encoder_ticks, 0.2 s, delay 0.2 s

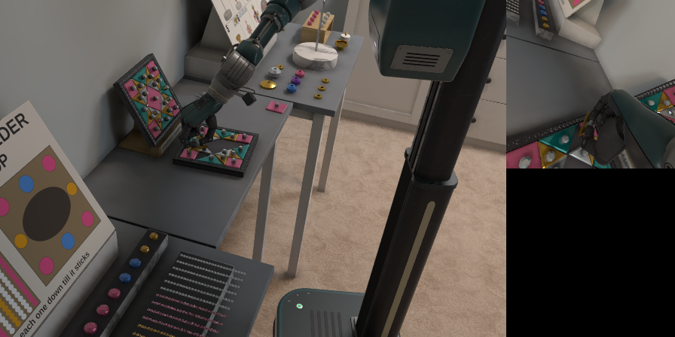R joints 49 51 -91 106 20 -35 52, 471 -94 851, 5 3 -100, 84 54 6, 2, tips 18 34 106, 19 58 108, 7 45 64, -10 42 58, -22 42 52. Torso joints 828. Base. Camera 333 1042 1640, -1 -80 -60, -100 -5 8
2608,2627,1007,3252,2275,1644,2644,2,18,34,106,19,58,108,7,45,64,-10,42,58,-22,42,52,828,0,0,2048

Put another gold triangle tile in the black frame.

2639,2656,953,3237,2322,1732,2571,0,18,36,105,19,54,106,7,45,64,-10,42,58,-21,41,52,826,0,0,2048
